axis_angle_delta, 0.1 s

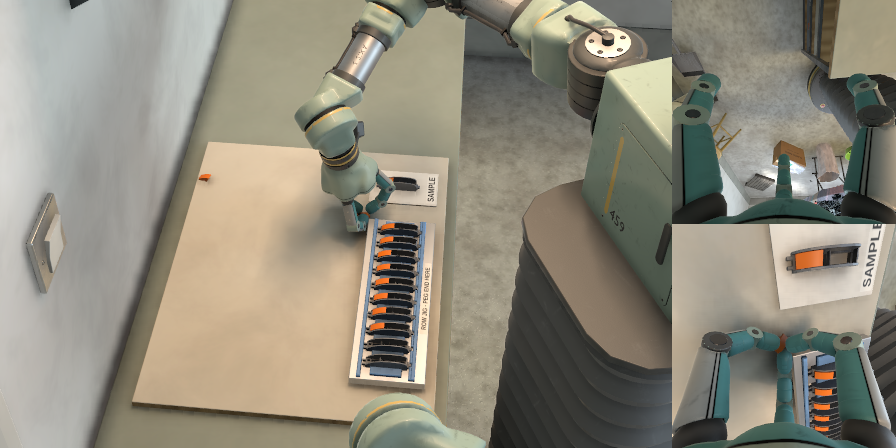R 290 -454 840, -28 -2 -96, -48 87 13, 10, tips 0 -14 133, 10 5 131, -11 7 133. L 522 292 1106, 0 0 -100, 0 -100 0, 142, tips 0 82 147, 71 -41 147, -71 -41 147. Base. Camera 722 750 2113, -21 -67 -71, -95 31 -1

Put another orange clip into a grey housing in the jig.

right position: 0.4 -0.2 0.7; rotation: 0.04 0.04 1.00 1.3; gripper: 0.6; thumb: 0.0 0.2 -0.1; index: 0.0 0.0 0.0; middle: 0.2 -0.2 -0.1
left position: 0.0 0.0 0.0; rotation: -0.98 -0.05 -0.21 0.1
base: 0.0 0.0 0.0
